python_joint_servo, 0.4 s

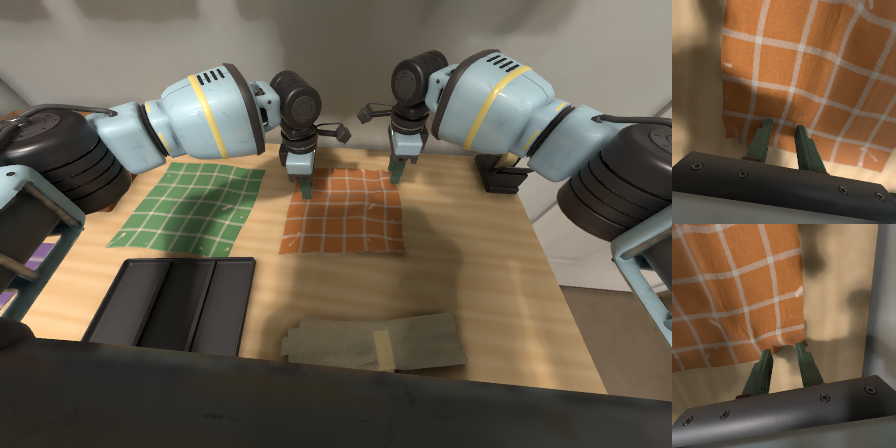R joints 118 11 -89 56 87 -89 -49, 647 -95 32, 0 0 -100, 100 6 0, 32. L joints 116 21 -90 76 86 -87 -32, 595 108 14, -1 0 -100, -100 -6 1, 32. Torso joints 339. Base. Head 5 55. Camera 208 6 429, 57 5 -82, 9 -100 0
right.servo_j([2.059, 0.200, -1.546, 0.973, 1.518, -1.545, -0.859])
right.gripper.move(0.032)
left.servo_j([2.030, 0.364, -1.571, 1.318, 1.501, -1.517, -0.553])
left.gripper.move(0.032)
torso.move(0.339)
base.move(0.000, 0.000, 0.000)
head.move(0.087, 0.961)

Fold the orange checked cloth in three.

right.servo_j([2.052, 0.237, -1.541, 1.123, 1.507, -1.552, -0.737])
left.servo_j([2.028, 0.363, -1.571, 1.316, 1.501, -1.516, -0.556])
